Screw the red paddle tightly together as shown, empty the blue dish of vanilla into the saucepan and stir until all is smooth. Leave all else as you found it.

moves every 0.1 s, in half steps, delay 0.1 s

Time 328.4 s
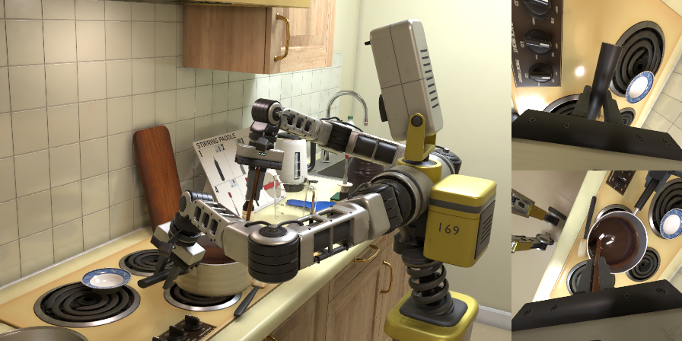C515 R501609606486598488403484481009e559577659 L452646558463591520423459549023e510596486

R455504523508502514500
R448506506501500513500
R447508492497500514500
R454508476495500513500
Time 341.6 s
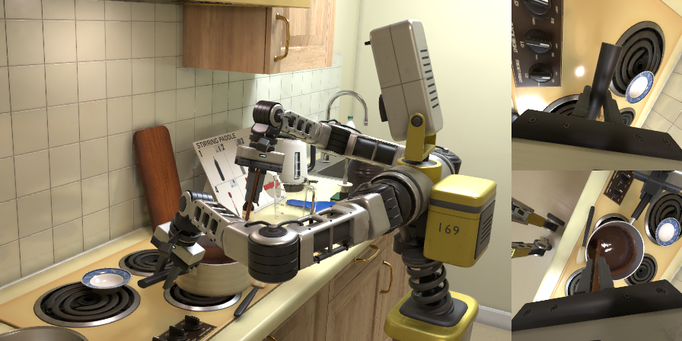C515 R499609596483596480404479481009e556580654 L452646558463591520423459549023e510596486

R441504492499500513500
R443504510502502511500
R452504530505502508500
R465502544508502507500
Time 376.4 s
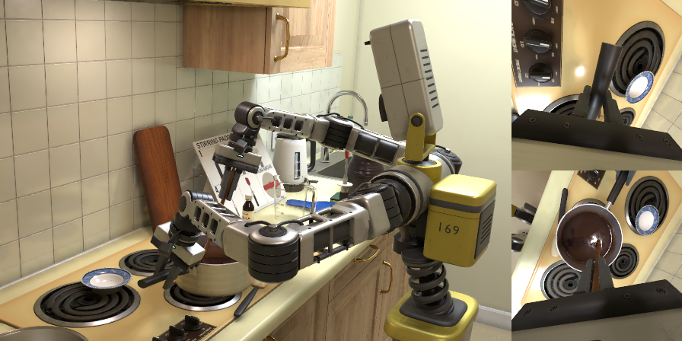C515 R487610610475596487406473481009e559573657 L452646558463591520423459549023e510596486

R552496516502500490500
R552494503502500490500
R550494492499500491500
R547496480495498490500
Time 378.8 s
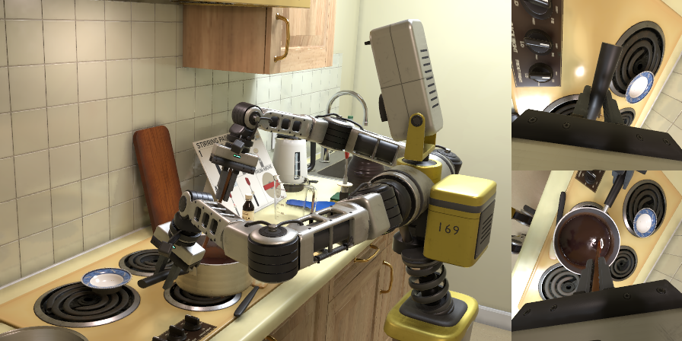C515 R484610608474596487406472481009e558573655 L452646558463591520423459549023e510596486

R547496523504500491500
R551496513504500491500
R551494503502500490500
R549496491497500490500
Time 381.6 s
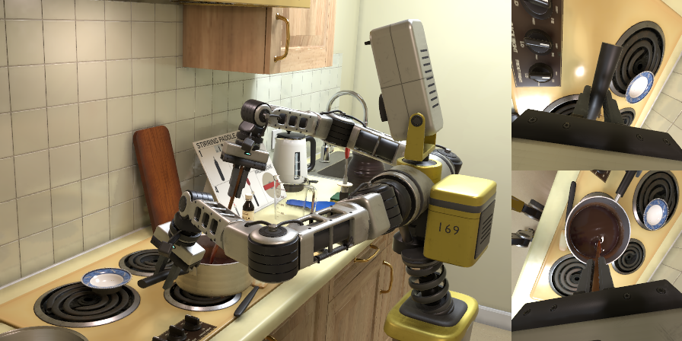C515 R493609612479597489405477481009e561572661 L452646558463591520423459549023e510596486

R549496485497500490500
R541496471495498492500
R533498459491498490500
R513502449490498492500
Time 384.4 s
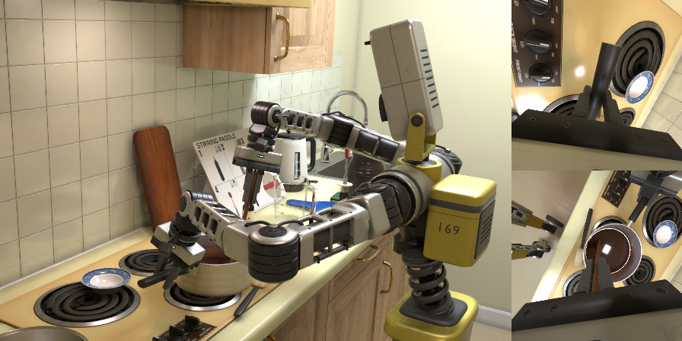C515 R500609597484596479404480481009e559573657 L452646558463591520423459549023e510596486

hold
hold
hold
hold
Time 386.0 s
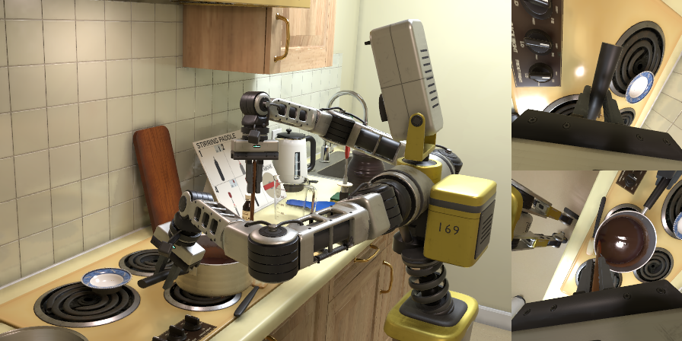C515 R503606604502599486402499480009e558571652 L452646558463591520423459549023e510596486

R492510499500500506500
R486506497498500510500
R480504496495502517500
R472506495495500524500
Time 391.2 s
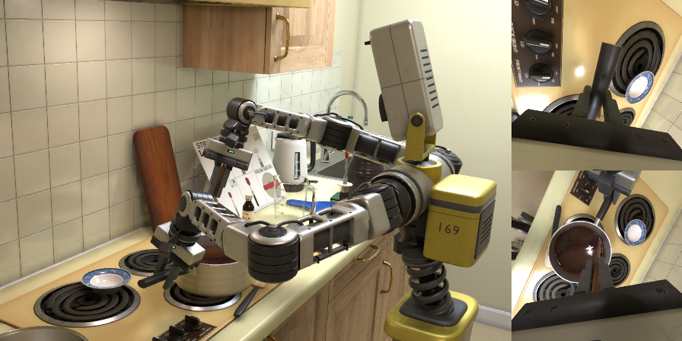C515 R477606599471594480407467482009e555573643 L452646558463591520423459549023e510596486

R502522501
R506516502501500498500
R514508503
R522502504500500496500
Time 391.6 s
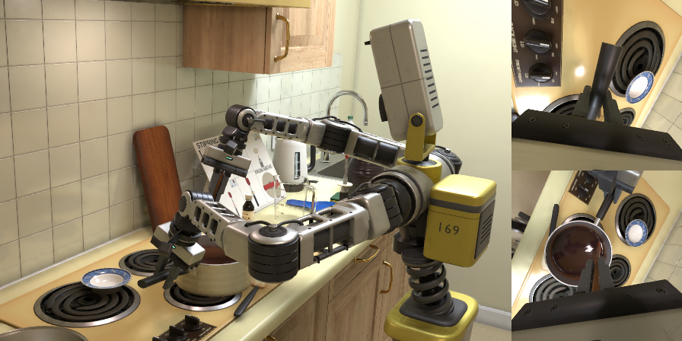C515 R477611599471594480407467481009e555575646 L452646558463591520423459549023e510596486

R534498507500500494500
R542496508501500492500
R545494511501500492500
R542494508501500492500
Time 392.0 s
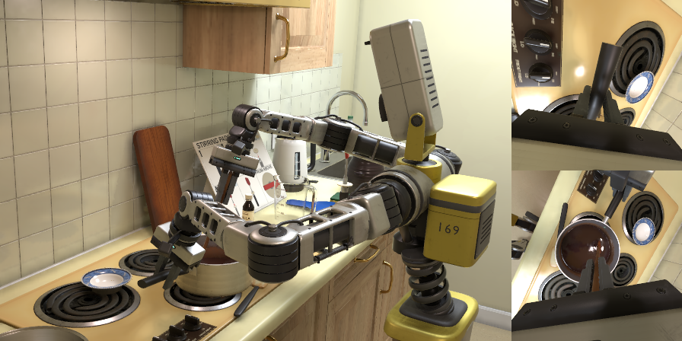C515 R485610600475595481406471481009e557574652 L452646558463591520423459549023e510596486

R526498504
R508500501
hold
hold
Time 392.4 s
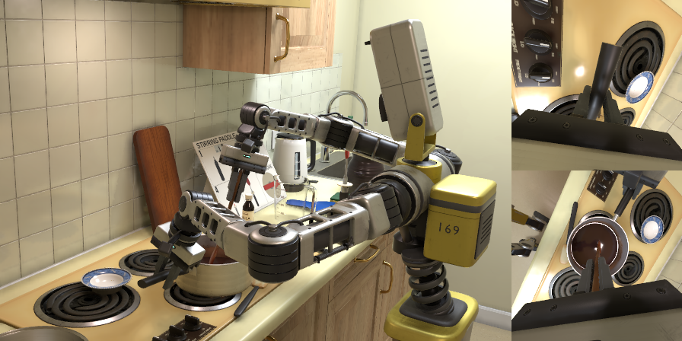C515 R489609601477596481405474481009e558574655 L452646558463591520423459549023e510596486

hold
hold
hold
hold
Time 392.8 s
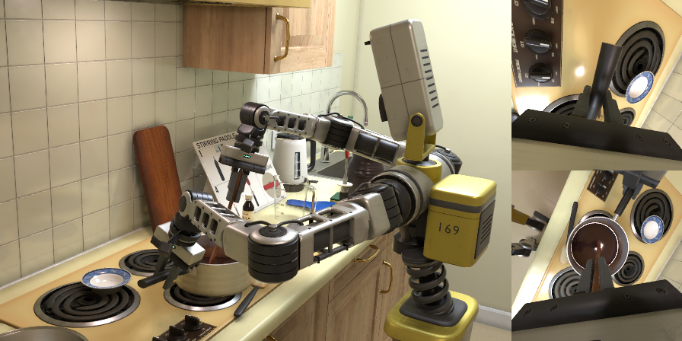C515 R489610601477596481405474481009e558574654 L452646558463591520423459549023e510596486

hold
hold
hold
hold
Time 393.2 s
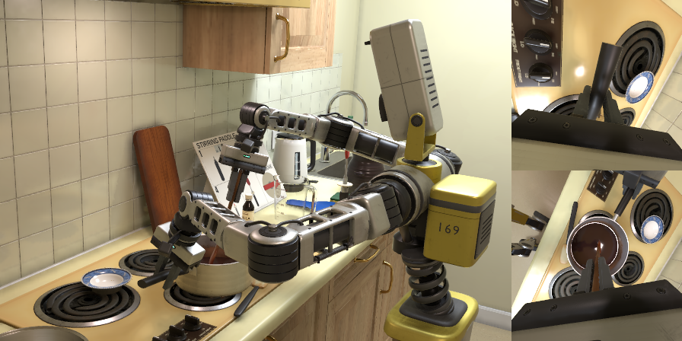C515 R489610601477596481405474481009e558574654 L452646558463591520423459549023e510596486

hold
hold
hold
hold
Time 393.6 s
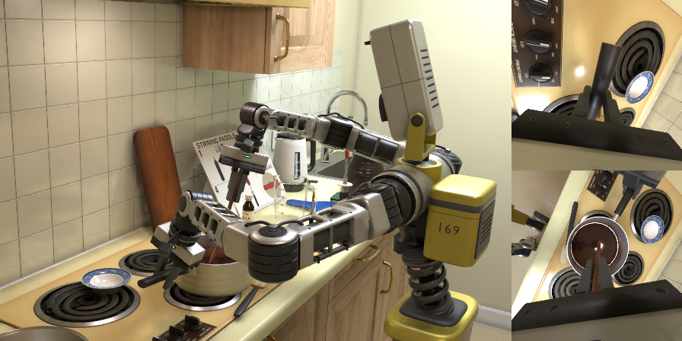C515 R489610601477596481405474481009e558574654 L452646558463591520423459549023e510596486

hold
hold
hold
hold
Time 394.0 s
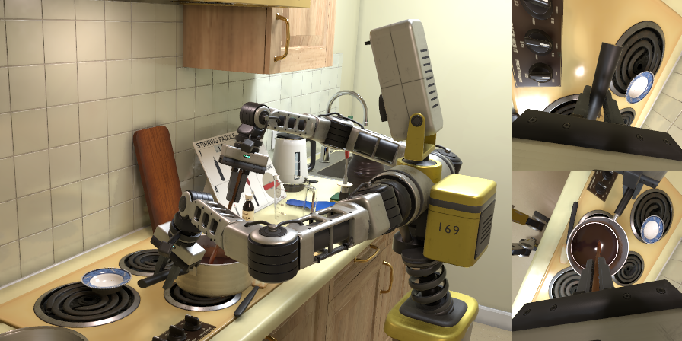C515 R489610601477596481405474481009e558574654 L452646558463591520423459549023e510596486

hold
hold
hold
hold
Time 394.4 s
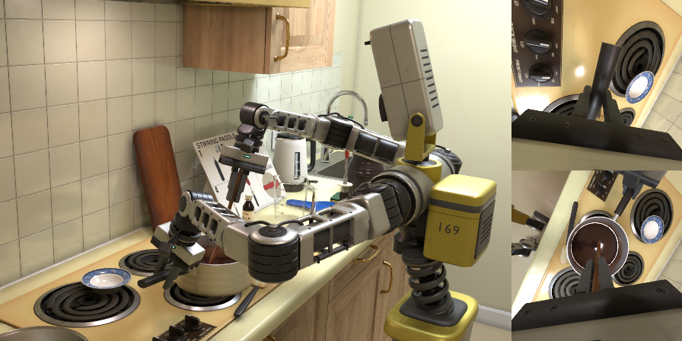C515 R489610601477596481405474481009e558574654 L452646558463591520423459549023e510596486

hold
R505500519504502500500
R513498533508502497500
R532496528505500493500
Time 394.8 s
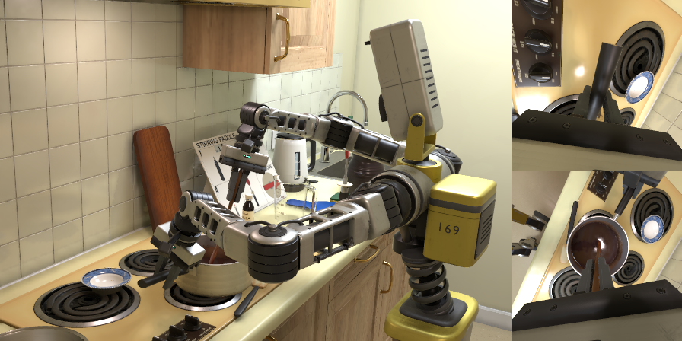C515 R490610604477596483405474482009e559573657 L452646558463591520423459549023e510596486

R547496506502500490500
R539496477497500490500
R519498456492498493500
R490502453489496500500
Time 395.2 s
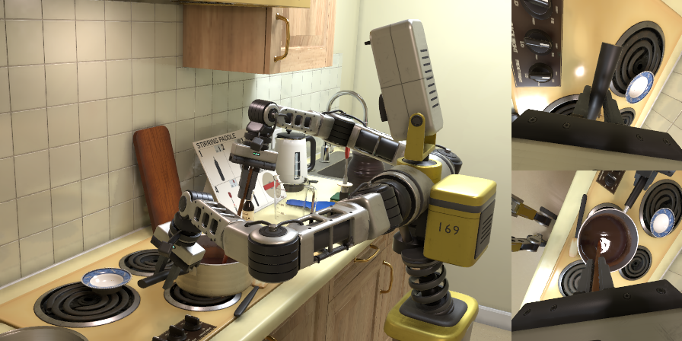C515 R498609603482597483404479481009e559573658 L452646558463591520423459549023e510596486

R464504467492498505500
R450504491497500507500
R449504516503502510500
R470502540508502507500
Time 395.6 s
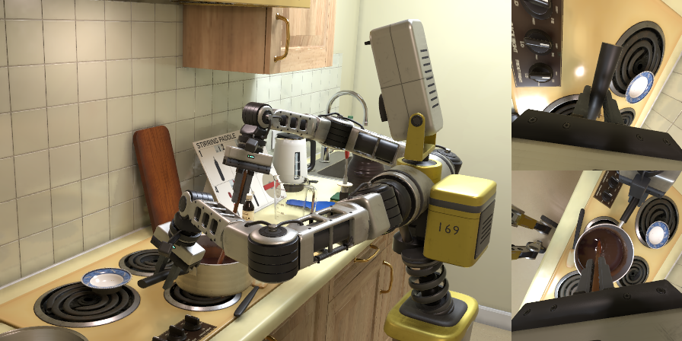C515 R490609598480596479405476481009e557574652 L452646558463591520423459549023e510596486

R496500550510502502500
R525498546508502497500
R544496530505502493500
R552494505501500492500
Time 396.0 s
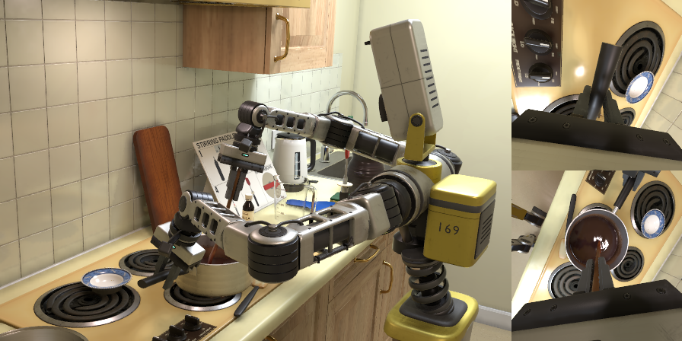C515 R491609607479597485405476481009e560573659 L452646558463591520423459549023e510596486

R550494481497498490500
R532498461494498493500
R511500451491498496500
R485502449489498500500
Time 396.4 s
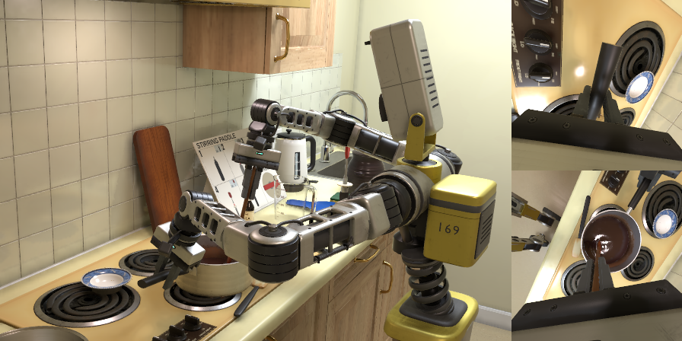C515 R499608603482597483404479481009e560573659 L452646558463591520423459549023e510596486

R462504459490498505500
R447506482495500509500
R445506504500500511500
R454504529505502508500
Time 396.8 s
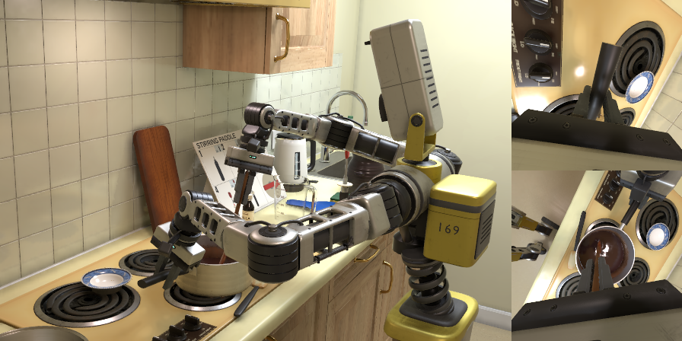C515 R491609596479595478405475481009e557574652 L452646558463591520423459549023e510596486

R471502547509504505500
R496500554510504502500
R519496550510502497500
R541494538507500494500
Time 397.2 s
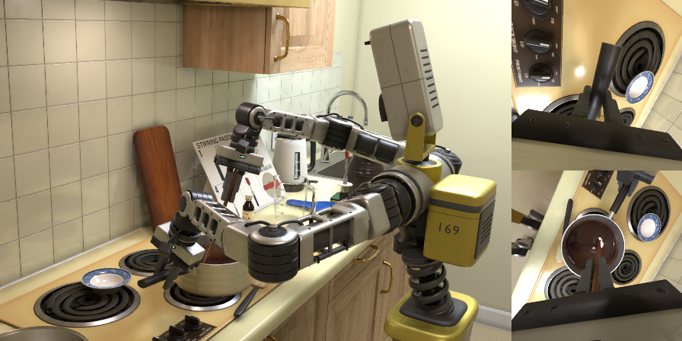C515 R487610605476596484405473482009e558573656 L452646558463591520423459549023e510596486

R554494521504500491500
R555496498500500489500
R550496477495498490500
R534498457492498493500
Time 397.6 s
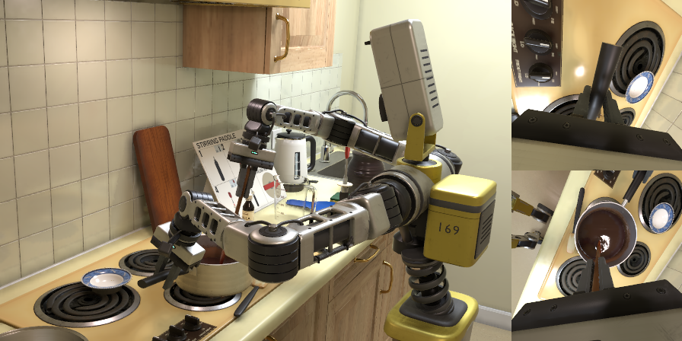C515 R498609608482597485404480481009e561572662 L452646558463591520423459549023e510596486

R515500446491498496500
R492502443490498498500
R472504450489496500500
R455506467490498503500
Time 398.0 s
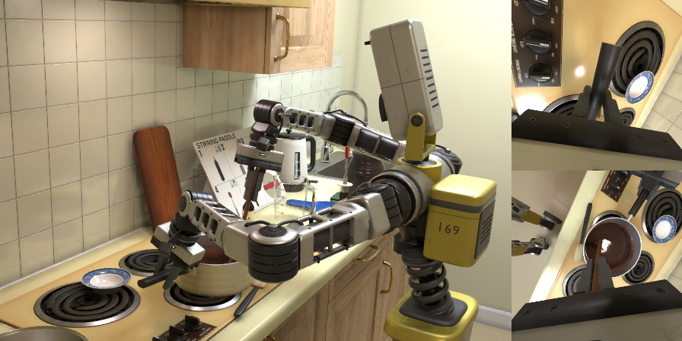C515 R499608598482596480404479481009e558573656 L452646558463591520423459549023e510596486

R443506486496500509500
R443506510502502511500
R452504530505502510500
R469502546506502507500
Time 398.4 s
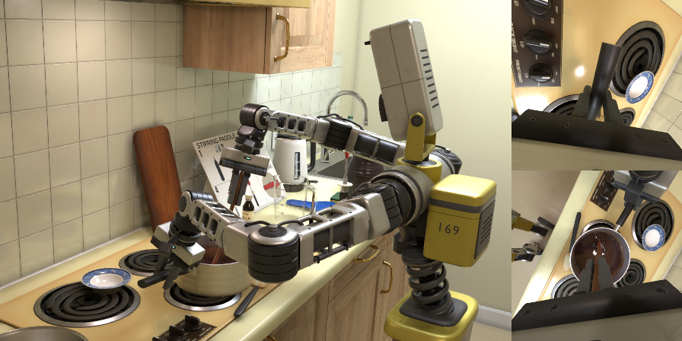C515 R488610596477595479405473482009e556574651 L452646558463591520423459549023e510596486

R489502556509502504500
R513498554511504498500
R531496547508502495500
R546494531505500491500
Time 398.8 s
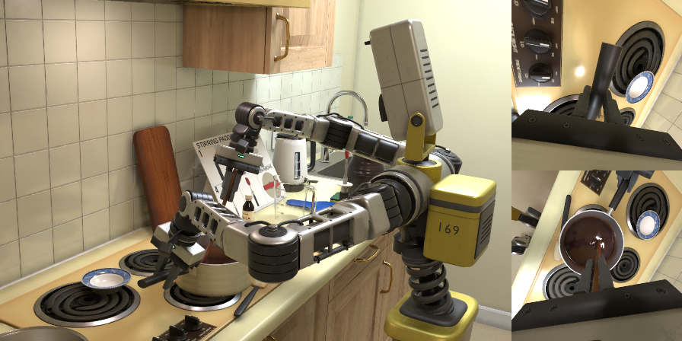C515 R487610607476596485405474482009e559573657 L452646558463591520423459549023e510596486

R556494515502500490500
R557494492500500489500
R551496475495500490500
R536498456492498493500
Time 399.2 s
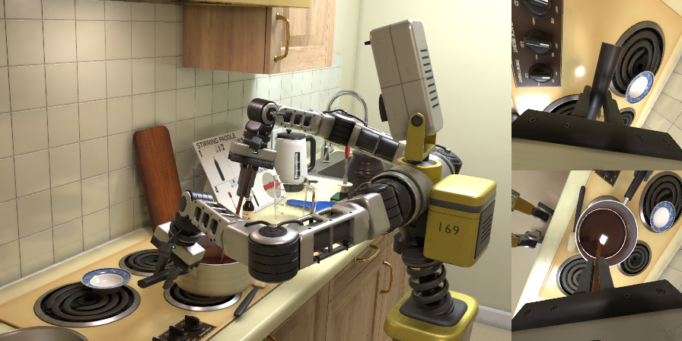C515 R499609609483597486404480481009e561572662 L452646558463591520423459549023e510596486

R518500447491498496500
R497502443488498498500
R475502447489498502500
R458504460491498507500
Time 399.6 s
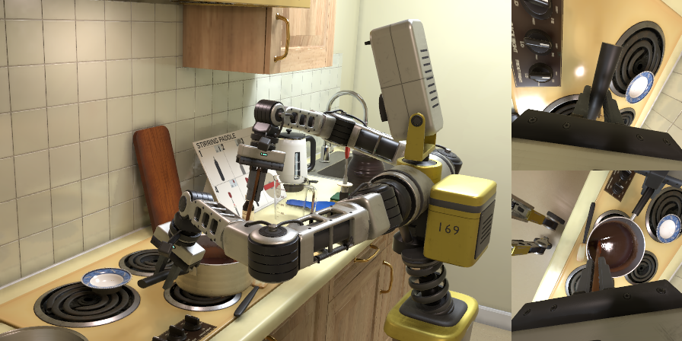C515 R501608598485597480404481481009e559573657 L452646558463591519423459549023e510596486

R446506474494498510500
R439508496498500512500
R441506513501502513500
R454504536506502511500
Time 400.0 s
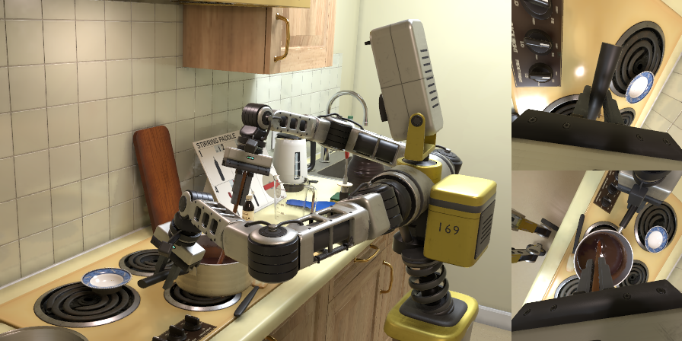C515 R489610594479595477405474481009e556574650 L452646558463591519423459549023e510596486

R470502549509502505500
R491500557510504502500
R510498556509504499500
R530496548508502495500
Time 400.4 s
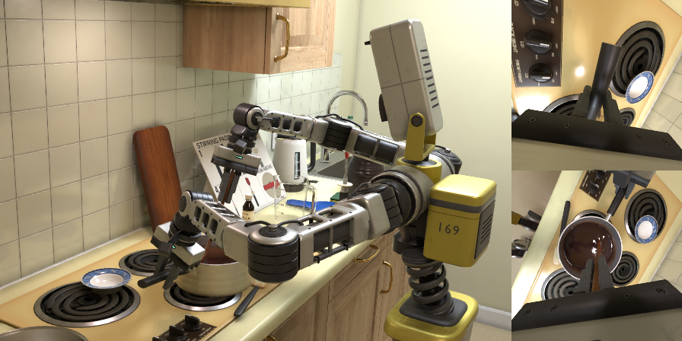C515 R485610604475595483406472482009e557574654 L452646558463591519423459549023e510596486

R544496536507500492500
R555496519504500489500
R558494501500500489500
R552494482497500490500
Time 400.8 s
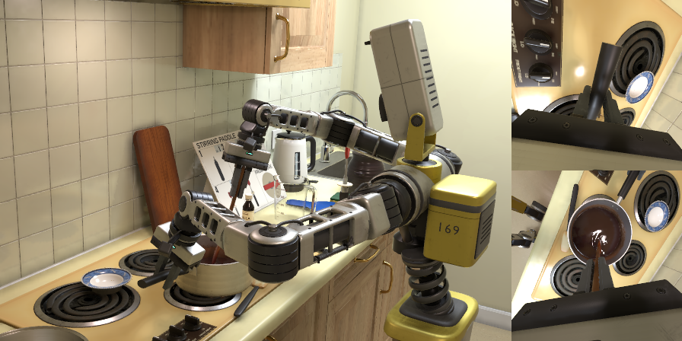C515 R495609611480597487404478481009e561572662 L452646558463591520423459549023e510596486

R544496465495498492500
R524498454491498495500
R505500448490498498500
R490502455491498501500
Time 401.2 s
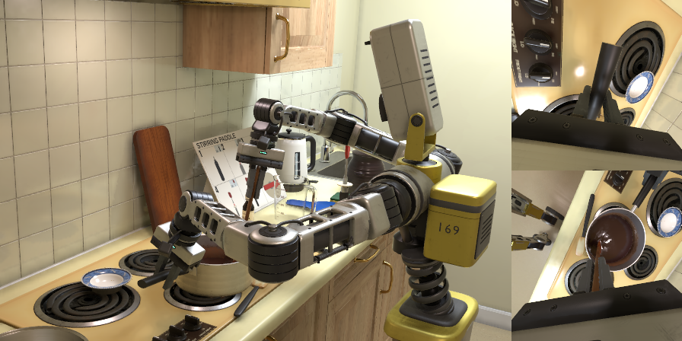C515 R502608603485597483403482481009e560572660 L452646558463591519423459549023e510596486

R483502467493498502500
R488502480
R496500494
R498500499499500504500
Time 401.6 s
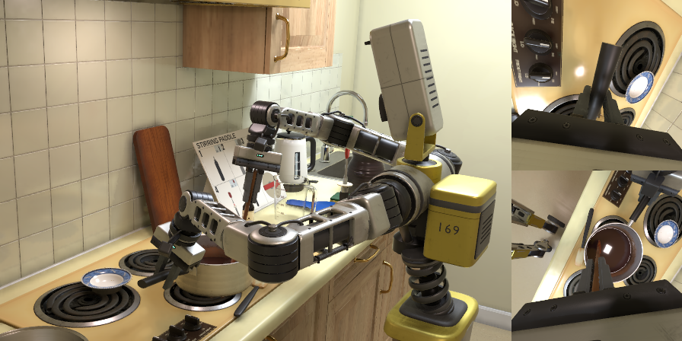C515 R500609597485597479404481481009e559573657 L452646558463591519423459549023e510596486

hold
hold
hold
hold
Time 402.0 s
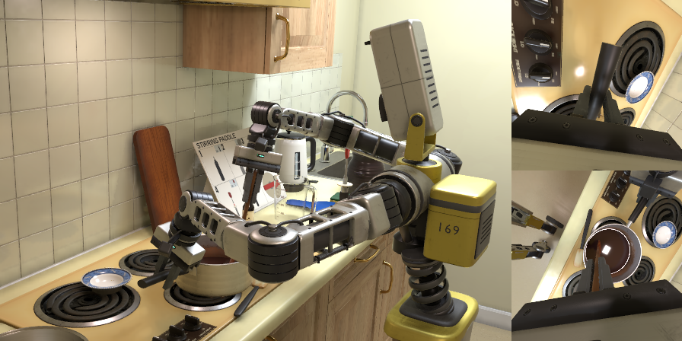C515 R500609597484596478404479481009e559573658 L452646558463591519423459549023e510596486

R500500500
hold
hold
hold
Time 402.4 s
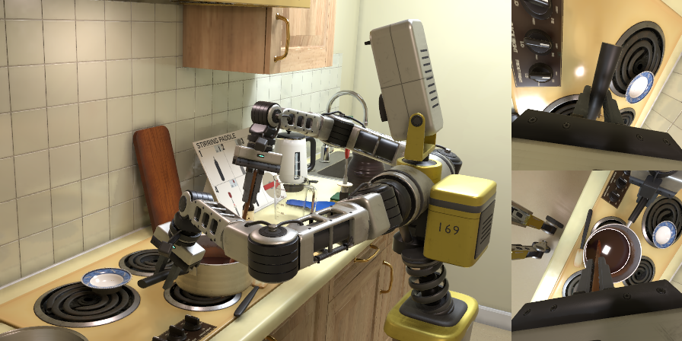C515 R500609597483596478404479481009e559573658 L452646558463591519423459549023e510596486

hold
hold
hold
hold
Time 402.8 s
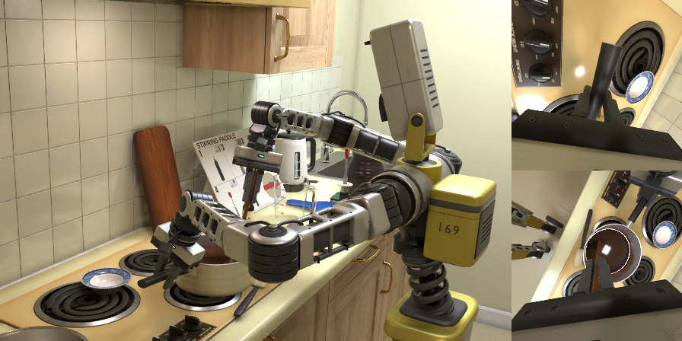C515 R500609597483596478404479481009e559573658 L452646558463591519423459549023e510596486

hold
hold
hold
hold
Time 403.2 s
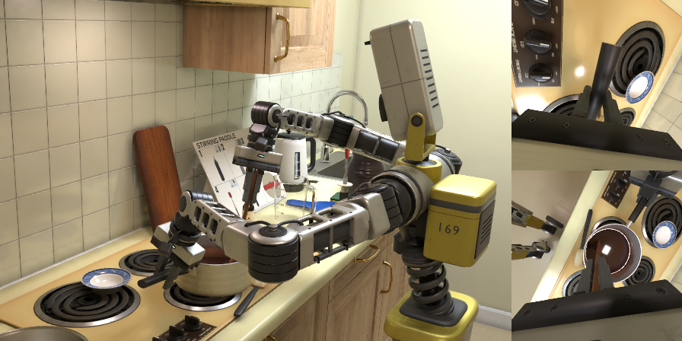C515 R500609597483596478404479481009e559573658 L452646558463591519423459549023e510596486

hold
hold
hold
hold
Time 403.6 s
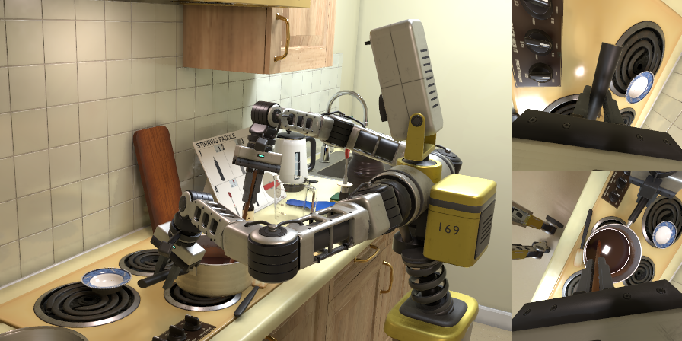C515 R500609597483596478404479481009e559573658 L452646558463591519423459549023e510596486

hold
hold
R506482496504500491500
R513468490508500486500
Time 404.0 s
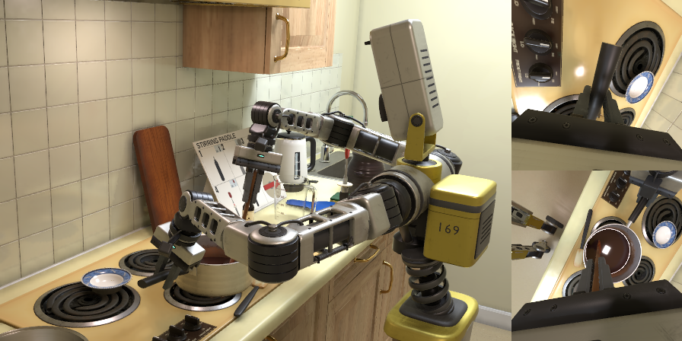C515 R500608597484596479404480481009e559572656 L452646558463591519423459549023e510596486

R514472491507500488500
R513488499504502491500
R507506503
R502520501
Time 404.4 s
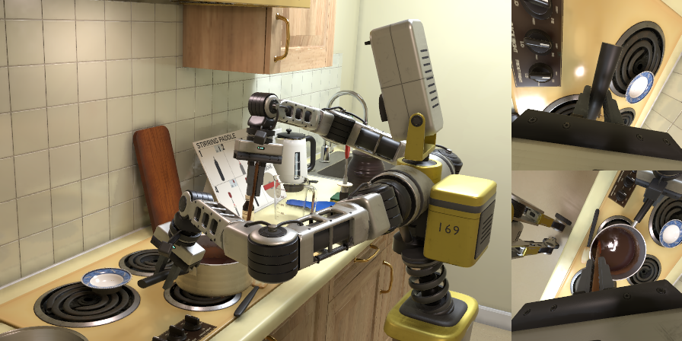C515 R503604596493598483402489481009e558570652 L452646558463591520423459549023e510596486

R499522497
R496516494497500503500
R492510486495498507500
R488506482496498509500
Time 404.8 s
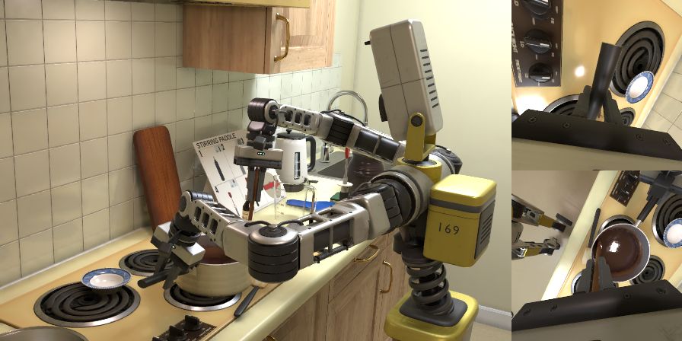C515 R502608595491598481403488481009e558572653 L452646558463591520423459549023e510596486

R483504478496500511500
R478504479495500513500
R472506483495500513500
R464506488495500513500
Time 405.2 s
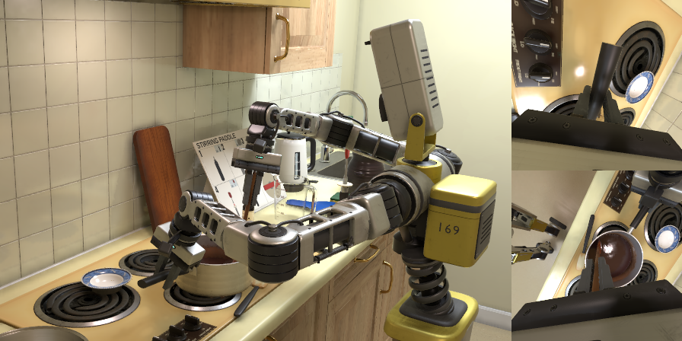C515 R499609591484596479404480481009e557573651 L452646558463591520423459549023e510596486

R461506495498500512500
R461504500501500509500
R462498504502500507500
R467492508502502507500
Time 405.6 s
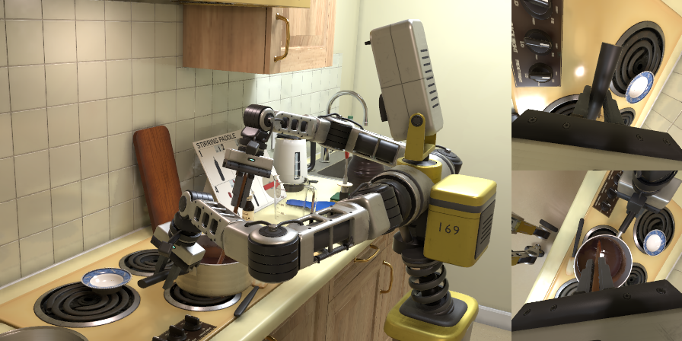C515 R491609590479595477405474481009e556573647 L452646558463591519423459549023e510596486

R467484507501502509500
R469480503502500507500
R478496500
R489514502
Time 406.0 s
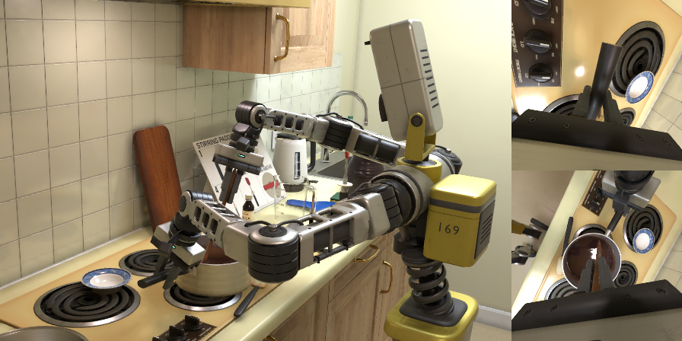C515 R484606591474594478406470481009e555572643 L452646558463591519423459549023e510596486

R499520502
R509516499
R521510502499500497500
R532502506500500494500
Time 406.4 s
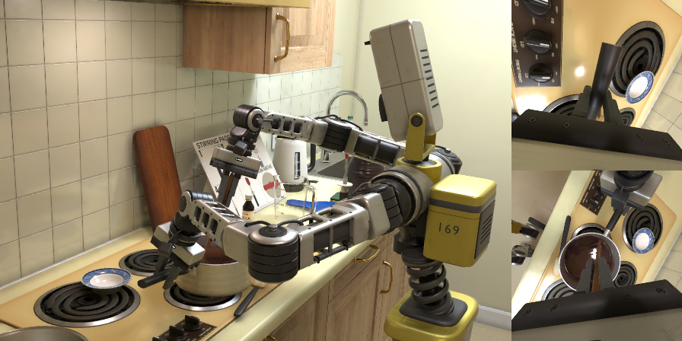C515 R485610591474594478407470481009e555574646 L452646558463591519423459549023e510596486

R539496515503500493500
R541496520504500491500
R536496529505502491500
R527496534507502494500
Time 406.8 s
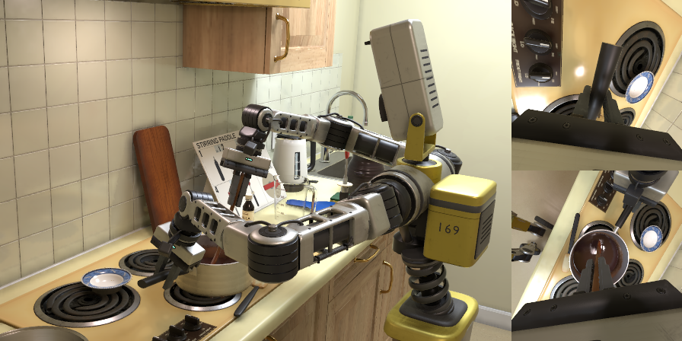C515 R493609594478595479405474481009e557573653 L452646558463591520423459549023e510596486

R504492538508502497500
R481488538508502501500
R454484536509502505500
R439484534507502509500
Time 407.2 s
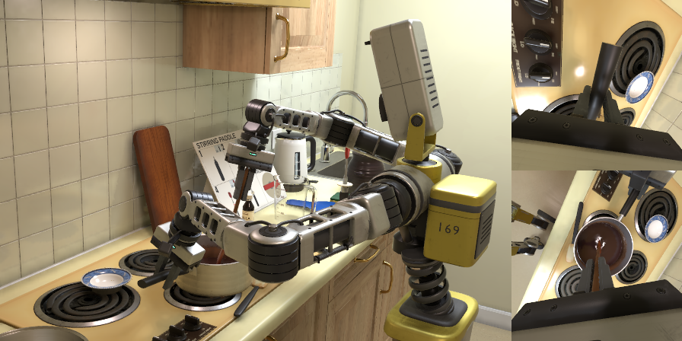C515 R492607602478596485405476481009e558571653 L452646558463591520423459549023e510596486

R438490532506502511500
R449502527505502510500
R468516515
R489524506
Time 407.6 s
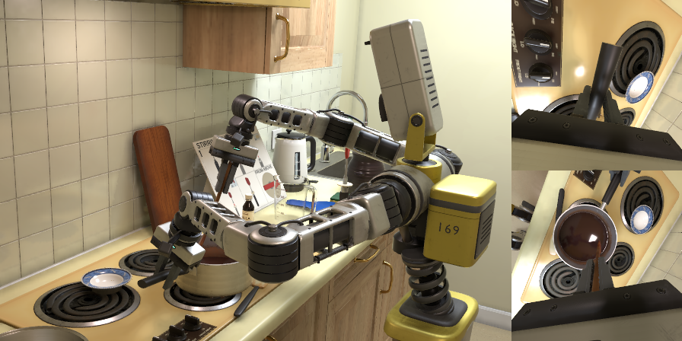C515 R480606608472595489406470482009e556572649 L452646558463591519423459549023e510596486

R502520505502500501500
R509514510
R518508515503502499500
R524502520504502495500
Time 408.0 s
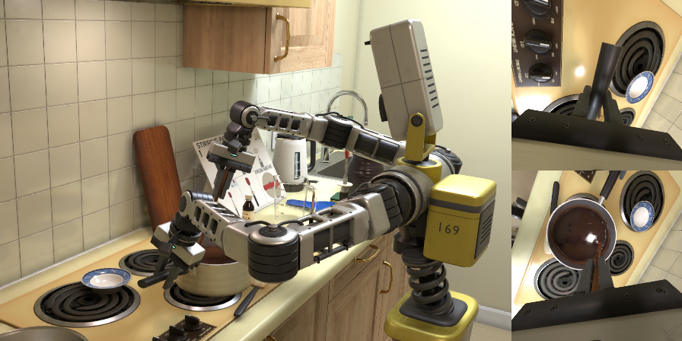C515 R481610610472595490406470481009e557573653 L452646558463591520423459549023e510596486

R532496521505500493500
R538496519503500493500
R539496515503500493500
R539496511501500492500
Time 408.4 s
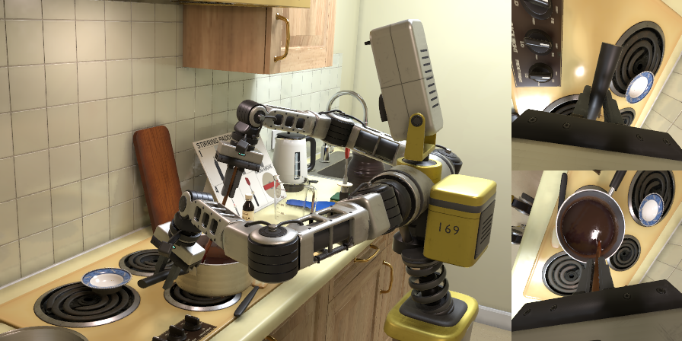C515 R488610614476597493405475481009e560572659 L452646558463591520423459549023e510596486

R535496503502500490500
R531494497500500489500
R524488492500500489500
R519482490500500489500
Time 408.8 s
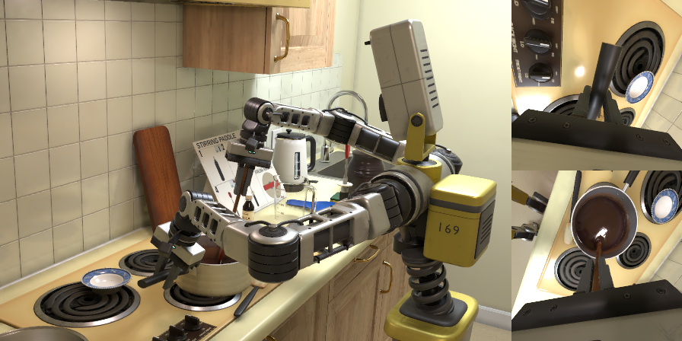C515 R495609615483598493404482481009e561570660 L452646558463591520423459549023e510596486

R518478488500500489500
R517478489499500491500
R511492494
R503512497499500497500
